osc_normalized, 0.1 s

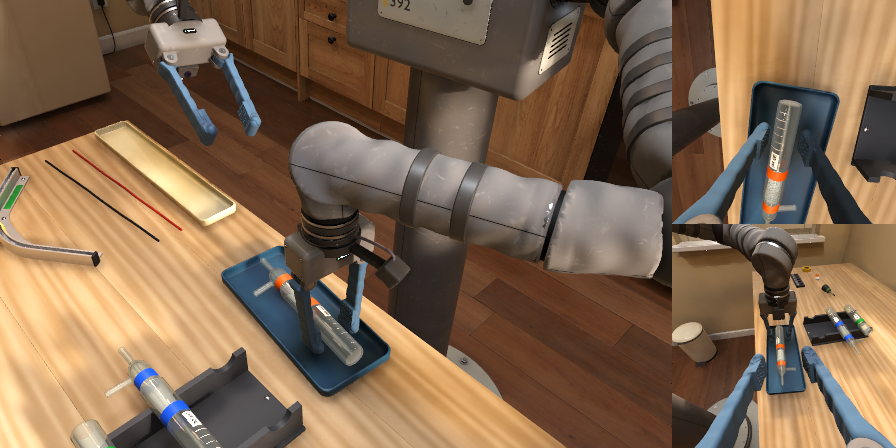R 388 -119 220, 25 82 -51, 97 -22 12, 48. L 439 101 27, 0 2 -100, 97 -23 0, 40. Camera 832 424 605, -61 -49 -62, -64 77 1

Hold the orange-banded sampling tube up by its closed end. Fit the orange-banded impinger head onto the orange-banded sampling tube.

[0.000, 0.000, 0.000, 0.000, 0.000, 0.000, 0.22, -0.008, 0.019, 0.123, 0.000, 0.000, 0.000, 0.35]
